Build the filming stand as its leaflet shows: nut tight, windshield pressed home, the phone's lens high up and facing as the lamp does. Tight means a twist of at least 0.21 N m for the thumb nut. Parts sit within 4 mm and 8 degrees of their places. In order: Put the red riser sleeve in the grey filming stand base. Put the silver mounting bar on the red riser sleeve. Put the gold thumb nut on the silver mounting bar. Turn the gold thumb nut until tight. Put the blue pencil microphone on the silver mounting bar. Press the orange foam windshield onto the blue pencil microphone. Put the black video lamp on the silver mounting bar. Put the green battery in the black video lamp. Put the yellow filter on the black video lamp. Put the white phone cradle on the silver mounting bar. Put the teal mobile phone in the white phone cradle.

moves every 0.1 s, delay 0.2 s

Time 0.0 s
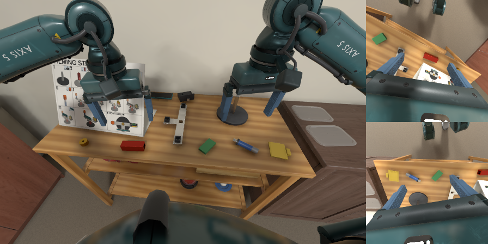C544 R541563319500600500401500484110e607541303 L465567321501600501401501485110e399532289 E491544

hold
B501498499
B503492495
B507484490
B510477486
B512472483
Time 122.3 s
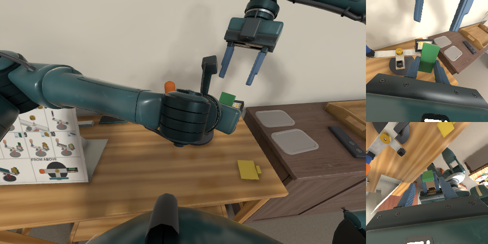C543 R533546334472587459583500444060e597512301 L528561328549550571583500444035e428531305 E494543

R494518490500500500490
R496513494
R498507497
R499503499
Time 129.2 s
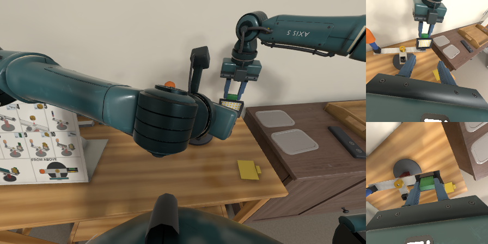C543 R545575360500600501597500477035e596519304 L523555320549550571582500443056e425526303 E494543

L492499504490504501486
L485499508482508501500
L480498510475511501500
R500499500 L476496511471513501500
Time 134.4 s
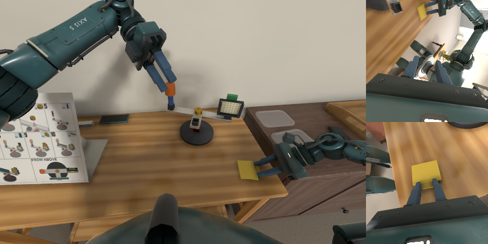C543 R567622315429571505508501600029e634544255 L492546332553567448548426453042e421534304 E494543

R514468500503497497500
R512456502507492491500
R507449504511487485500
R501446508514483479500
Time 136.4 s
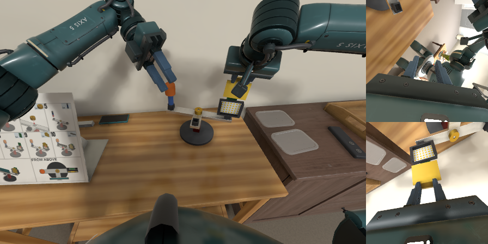C543 R544555353517574565403500525029e606515294 L492546332553567448548426453042e421534304 E494543

R500503499500500500500
hold
hold
R501504500500501500500
R501508500500501499500
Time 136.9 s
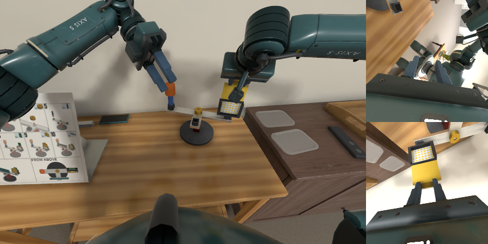C543 R544557353517574566403500524029e606516295 L492546332553567448548426453042e421534304 E494543

R501509501
R500507501
R501504502
R501502503
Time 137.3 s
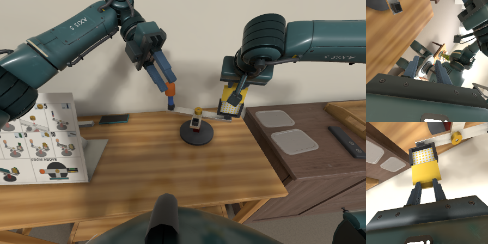C543 R544559353518574565403501525029e606516295 L492546332553567448548426453042e421534304 E494543

R501502503
R500504501
R500504499
R500504498
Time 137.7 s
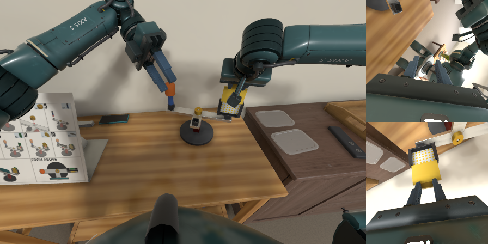C543 R544561354518574565403501525029e606517296 L492546332553567448548426453042e421534304 E494543

R500503499
hold
hold
hold
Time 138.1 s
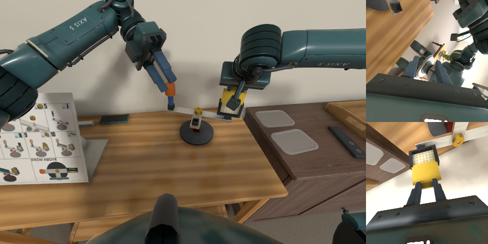C543 R544562354518574565403501525029e606518296 L492546332553567448548426453042e421534304 E494543

R500507500
R500515500
R500524500
R500528500
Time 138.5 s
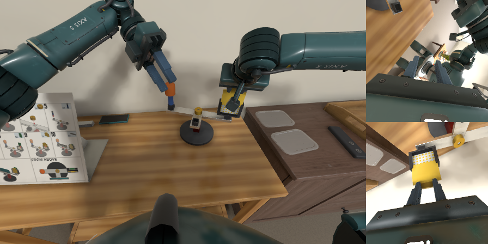C543 R544565354518574565403501525029e606519297 L492546332553567448548426453042e421534304 E494543

R500522499
R500512499
R500505500
R500502500499500500500
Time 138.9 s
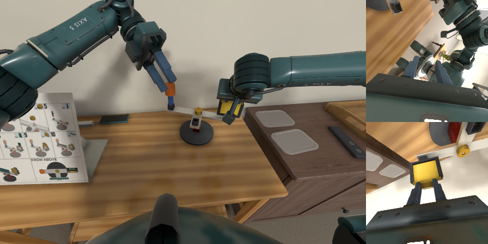C543 R544574353518573566403501525029e606523298 L492546332553567448548426453042e421534304 E494543

hold
hold
R500502500499500500515
hold
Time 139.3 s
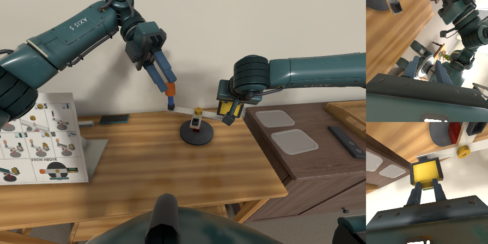C543 R544574354518573565403501525029e606523298 L492546332553567448548426453042e421534304 E494543

hold
hold
hold
hold
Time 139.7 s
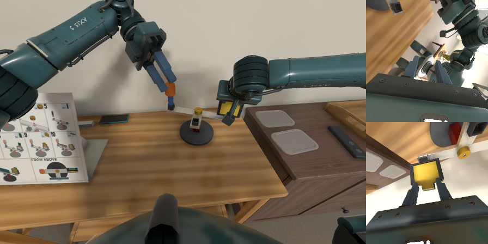C543 R544574354518574565403502525044e606523298 L492546332553567448548426453042e421534304 E494543

hold
R500498499
R499496496
R498488490e500491497
R497480486499502502500e500487495
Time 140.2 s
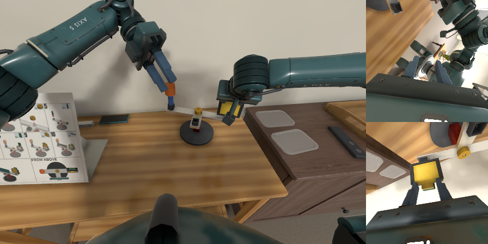C543 R544574353518574565403502525044e606523298 L492546332553567448548426453042e421534304 E494543

R500476489497507507500
R506476496494513512506
R513476506491519517500
R516478514489522521500
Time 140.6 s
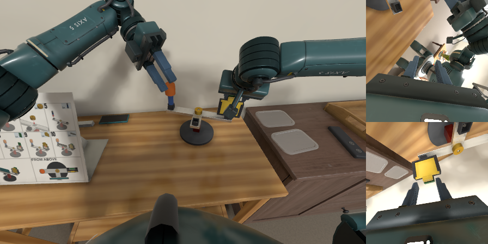C543 R544564349517578560406494534044e607518295 L492546332553567448548426453042e421534304 E494543

R517479517488524523500
R516480518488524523500
R516479517489523522500
R515480516490522521500
